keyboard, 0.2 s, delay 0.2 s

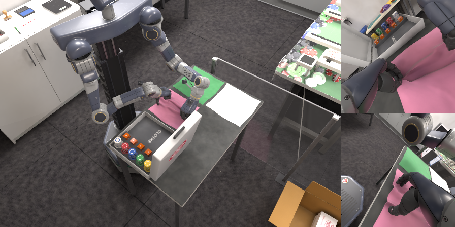R -75 1270 1064, 0 100 1, 65 -1 76, 69, tips 15 5 125, 24 89 126, 6 89 125, -10 39 66, -22 39 59. L 67 1269 935, 0 100 -1, 65 1 76, 0, tips 16 -46 121, 23 -59 125, 5 -56 124, -10 -43 56, -22 -42 51. Base. Camera 1284, -2 80 60, 100 2 0

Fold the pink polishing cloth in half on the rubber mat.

R> x37 thumb 0 13 -2 index -1 -6 0 middle 0 -6 0 ring 0 0 -1 little 0 0 -1
